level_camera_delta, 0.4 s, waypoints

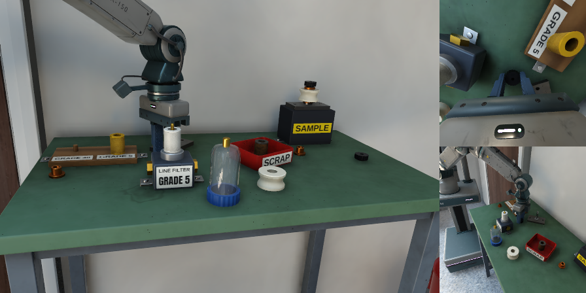R -107 249 675, 0 100 0, -70 0 72, 32. Camera 266, 1 32 95, 100 -5 0

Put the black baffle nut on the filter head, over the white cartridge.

R500445501500433500468
